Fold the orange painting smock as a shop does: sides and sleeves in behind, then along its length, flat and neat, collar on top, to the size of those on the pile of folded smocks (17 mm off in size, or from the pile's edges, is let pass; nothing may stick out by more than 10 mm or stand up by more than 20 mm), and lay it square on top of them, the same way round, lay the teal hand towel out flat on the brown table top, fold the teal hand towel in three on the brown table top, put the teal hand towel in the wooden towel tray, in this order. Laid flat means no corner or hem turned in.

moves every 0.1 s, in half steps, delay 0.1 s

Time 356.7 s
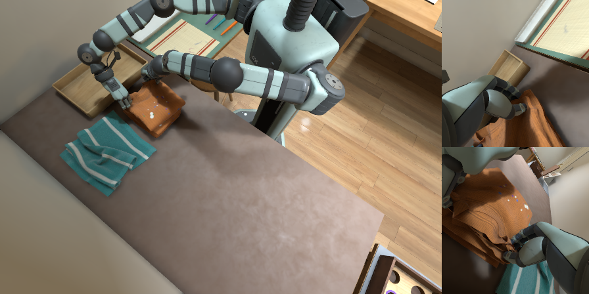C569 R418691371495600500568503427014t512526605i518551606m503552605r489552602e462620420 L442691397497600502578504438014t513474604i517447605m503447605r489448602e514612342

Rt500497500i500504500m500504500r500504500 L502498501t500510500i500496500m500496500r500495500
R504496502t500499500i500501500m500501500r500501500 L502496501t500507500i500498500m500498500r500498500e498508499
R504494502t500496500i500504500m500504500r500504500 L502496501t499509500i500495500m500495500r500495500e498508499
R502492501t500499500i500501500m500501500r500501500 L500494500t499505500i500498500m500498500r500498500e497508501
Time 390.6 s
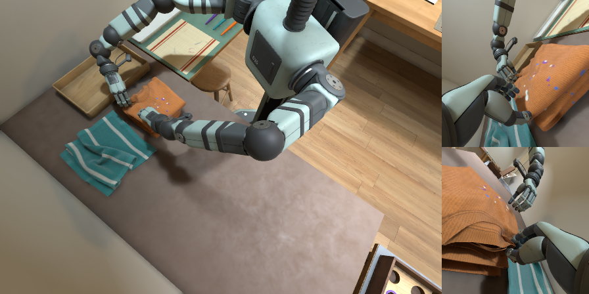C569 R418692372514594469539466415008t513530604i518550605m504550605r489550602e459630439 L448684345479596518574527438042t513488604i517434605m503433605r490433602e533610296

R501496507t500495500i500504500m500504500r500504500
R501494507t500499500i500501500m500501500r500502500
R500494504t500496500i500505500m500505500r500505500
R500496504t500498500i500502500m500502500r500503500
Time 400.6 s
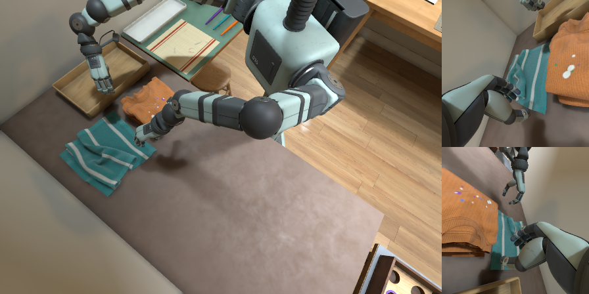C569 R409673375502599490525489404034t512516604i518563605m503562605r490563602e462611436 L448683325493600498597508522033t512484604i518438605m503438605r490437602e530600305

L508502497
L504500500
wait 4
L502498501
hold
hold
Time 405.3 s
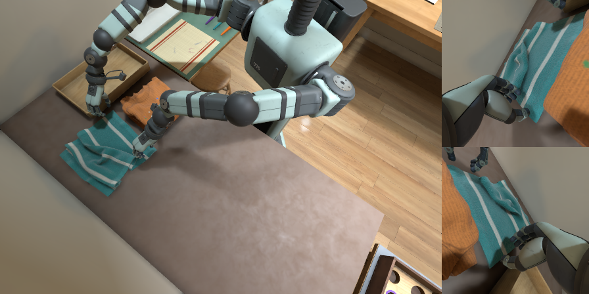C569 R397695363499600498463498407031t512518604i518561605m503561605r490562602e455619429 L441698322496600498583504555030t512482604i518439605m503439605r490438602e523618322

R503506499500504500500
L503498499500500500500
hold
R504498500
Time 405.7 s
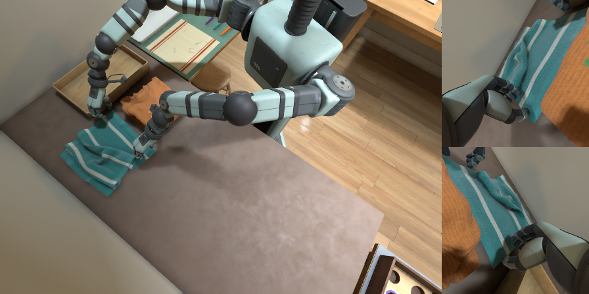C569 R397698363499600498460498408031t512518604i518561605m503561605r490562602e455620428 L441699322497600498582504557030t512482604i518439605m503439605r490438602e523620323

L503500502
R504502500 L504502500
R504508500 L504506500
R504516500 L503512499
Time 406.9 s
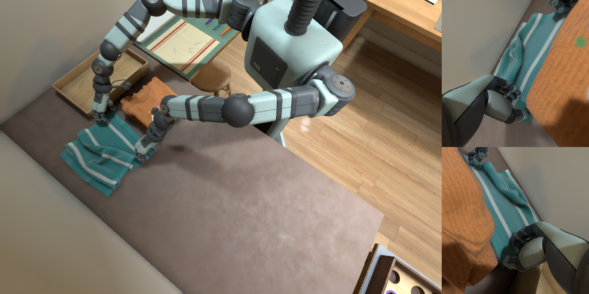C569 R397705363499600498460498408031t512518604i518561605m503561605r490562602e455624427 L441705322497600498582504556030t512482604i518439605m503439605r490438602e522624324

hold
hold
hold
R501496498
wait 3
R503500502 L504502500
R503502502 L504504500
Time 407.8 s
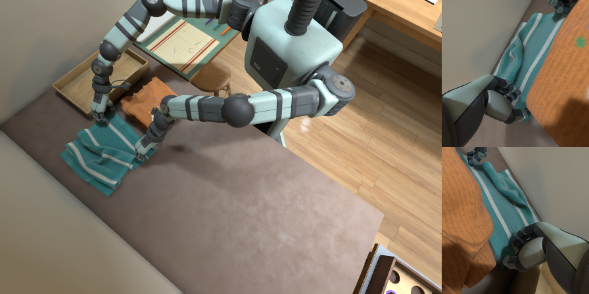C569 R397705363499600498460498408031t512518604i518561605m503561605r490562602e455625427 L441705322497600498582504556030t512482604i518439605m503439605r490438602e522624324

R503504499 L503506499
R503504499 L503506499501500498500t501500500
L504506500
hold
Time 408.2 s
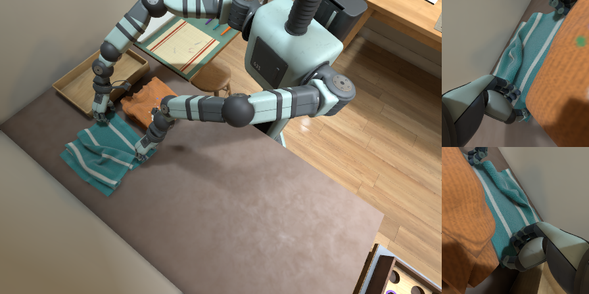C569 R397706363499600498460498408031t512518604i518561605m503561605r490562602e455625426 L441706322497600498582503557030t513482604i518440605m503439605r490438602e522624324

hold
Rm500501500r499497500 Lr500503500
Rt501507499i500497500m500499500r499494500 Lt501493499i500505499m500502500r500506500
Rt501515497i500492499m500496499 Lt501485497i500509498m500504499
Rt502520495i499489498m500495499r500497500 Lt502480494i499512497m500506498r500504500
Rt501516495i499490497m500494499r500498500 Lt501484495m500505499r500503500
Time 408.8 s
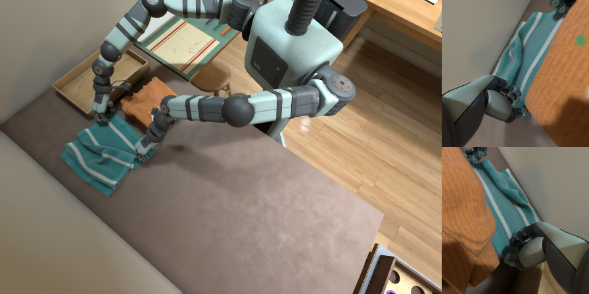C569 R397706363499600498460498408014t513530602i518555604m504557604r489556602e455625426 L441706322497600498582503557013t513470602i518447604m503443604r490444602e522624324

Rt501511497i500492498m500495500r500497500 Lt501490497i500507499m500505500r500504500
Rm500496500r500496500 Li500505499
Ri500494499m500496500r500496500 Lt500494499i500506499m500503500r500503500
Rr500496500 Lt500495499m500503500r500503500
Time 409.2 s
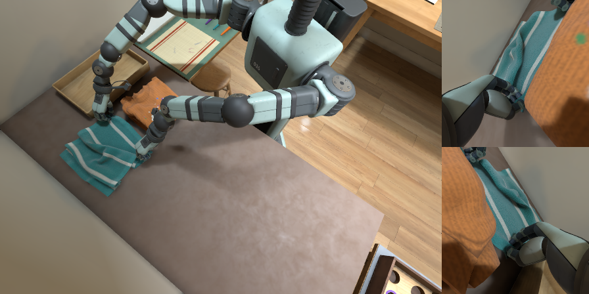C569 R397706363499600498460498408004t514536601i518551604m504553604r489553602e455625426 L441706322497600498582503557004t514465601i517450604m503447604r490448602e522624324

Rt500507497i500493498m500496499 Lt500493498i500507498m500503500r500503500
Rt500507498i500493498r500497500 Li500508498m500503500r500503500
Rt500508497i500492498m500496499 Lt500492497i500509498m500503499
Rt500509497 Lm500504499r500502500
Ri499491497m500496499r500498500 Lt500490496i500510497r500502500
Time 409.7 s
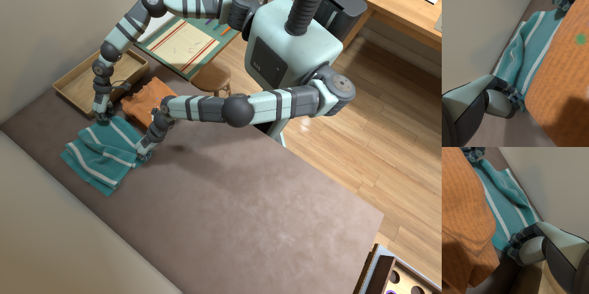C569 R397706363499600498460498408003t514536602i517550605m503551604r489548602e455625426 L441706322497600498582504557002t514465602i518450605m503450604r490453602e522624324

Rt500510496m500496499
Ri499490497m500495499 Lm501503499r500502500
Ri500490497
Rt501511496r500499500 Lt500489496
Rm501495498
Ri500490496r500498500 Li499510496m500503499
Rt500512495i500489496m500494498 Li499511496m500504499
Lr500501500
Ri499489496
Lt500489495
hold
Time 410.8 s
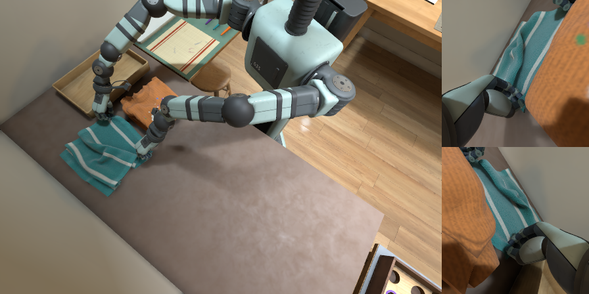C569 R397706363499600498460498408002t514536602i518550605m503550605r489545602e455625426 L441706322497600498582504557001t514464602i518450605m504451604r490455602e522624324

hold
R502496501 L502500501
R501490498 L503496499
R501482498 L503488499
R502472497 L503478499
R504468498 L502470497m500504499
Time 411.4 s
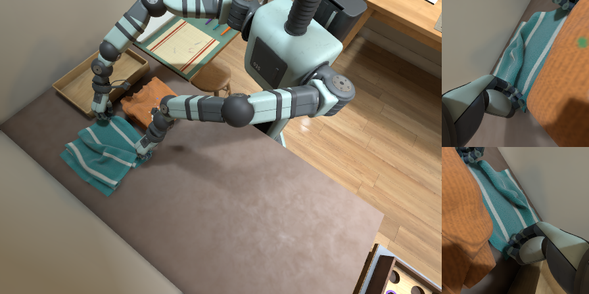C569 R397704363499600498460498408002t514536602i517550605m503549605r489545602e455623427 L440704322498600498582503556001t514464602i518450605m504451604r490455602e522623324

R504468498 L502468497t500488495
R504468498 L501470498i499512496
R504468498 L501472498
R501470498 L502472497r500501500
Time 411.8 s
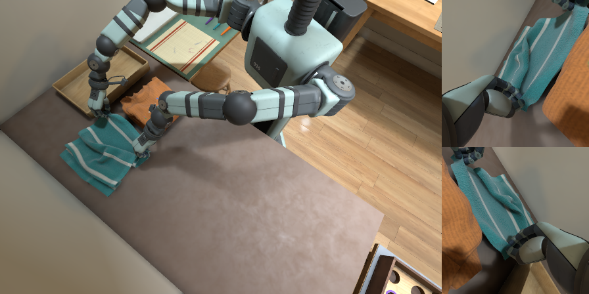C569 R397698362499600498460498408002t514536602i517550605m503549605r489545602e455620427 L440699321498600498582503556001t514464602i518450605m504451605r490455602e522620324

R501474498 L502474497m500504498
R504480498e499504497 L503480499
R504486498e499506497 L503486499
R503492499
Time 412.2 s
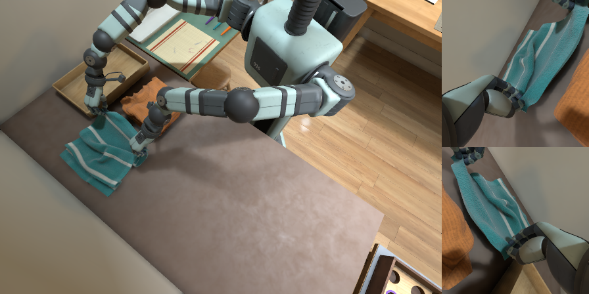C569 R397693361499600498460498408002t514536602i517550605m503549605r489545602e455618428 L440694321498600498582503557001t514465602i517450605m504452604r490456602e523616323

hold
hold
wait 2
R504490500 L503490499499500502500
R503482499498500503500 L503482499498500503500
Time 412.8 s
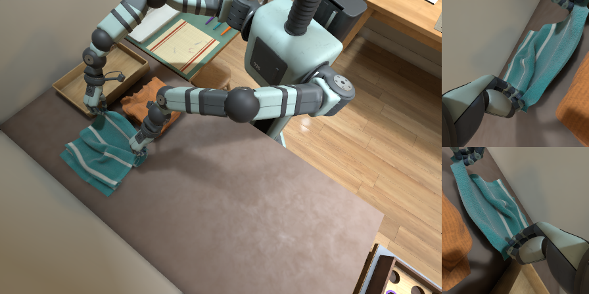C569 R397692361499600498460498408002t514536602i517550605m503549605r489545602e455617428 L440693321498600498582503556001t514465602i517450605m503452604r490456602e523616323

R503472499495500504500 L504472498495500504500
R504462498493502505500 L505464496494500506500
R503450495492502507500 L504452493492500507500
R504440493490502510500t500513495 L505442491491500508500e509472496
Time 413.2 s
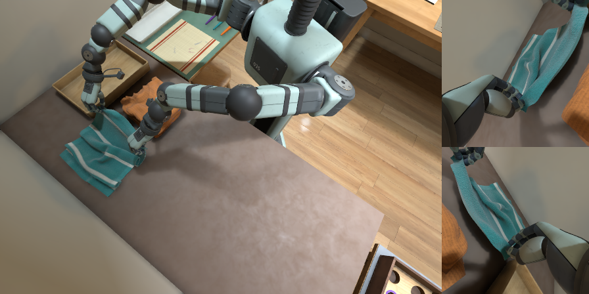C569 R396686360496600494459493409002t514536602i517550605m503549605r489545602e456614432 L439686320494600495582508556001t514465602i517450605m503452604r490456602e525610323

R504436493489502512500m501495498 L505436491490500510500e510472494
R505434491489502512500r500499500 L506434490490500510500
R503432490487502511500i500488496m501494498 L505432487490500510500
R504432489487502511500 L506434485487500511500
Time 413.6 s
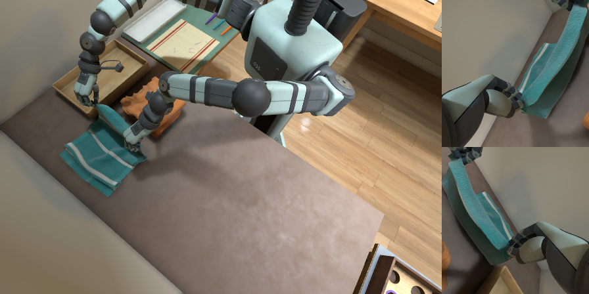C569 R396673359488598487459483410001t514536602i517550605m503549605r489545602e458610436 L440674318487598488581517555001t514464602i517450605m503452604r490456602e527604322

R508434486487504511500t500513494 L507434483486500513500
R512434484486502513500r500499500 L508436479486502513500
R514434480488502514500i498488495m500494497 L509436477488502514500
R515436478488502514500 L511438476488502514500
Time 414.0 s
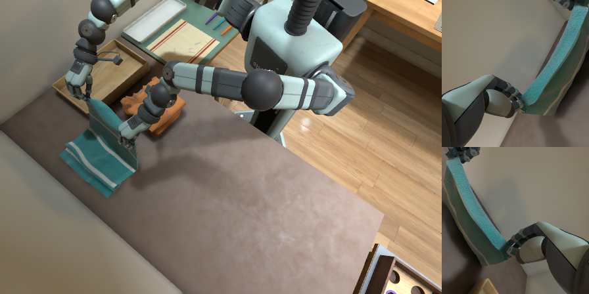C569 R397659355479595477459471413001t515536603i519550606m503549605r489544602e460606441 L440660314479595478580530552001t514464602i517450605m503452604r490456602e531596321

R516438479486502513500 L513438477486502513500
R517438482486502513500e504498514 L513438477486502513500
R521436484486502513500 L515436478488504514500
R521438487488502514500 L516436479488504514500
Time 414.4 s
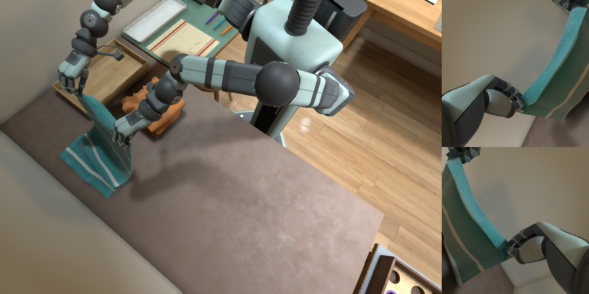C569 R399645350469590469462458418000t514536602i517550605m503549605r489543602e461603444 L441646309469590469577543547001t514464602i517450606m503452604r490456602e537588319

R524436486489502512500 L519438479489502512500i500513495
R524436486489504512500 L519438479489502512500e530478485
R525436484489504512500 L518436480489504512500
R527438485489502512500 L520438481489504512500
